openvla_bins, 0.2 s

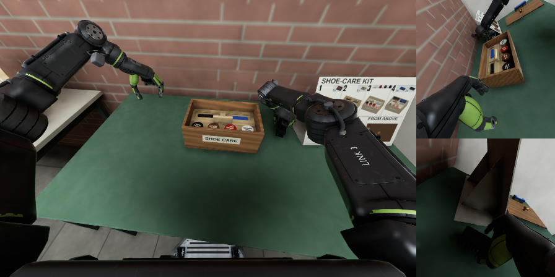R 383 -77 711, 17 55 82, 91 23 -34, 30, tips 15 16 124, 15 79 125, 6 44 73, -10 40 65, -21 39 59. L -234 -176 559, 0 66 75, -94 25 -22, 60, tips 15 -9 124, 23 -84 125, 7 -84 125, -10 -40 66, -21 -39 60. Base. Head 0 49. Camera 528, 0 -66 -75

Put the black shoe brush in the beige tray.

128 129 129 128 128 128 92 128 128 128 128 128 128 128 128 128 128 128 129 128 128 128 128 128 128 128 128 128 159 128 128 128 128 128 128 128 128 128 128 128 128 128 128 128 128 128 128 128 128
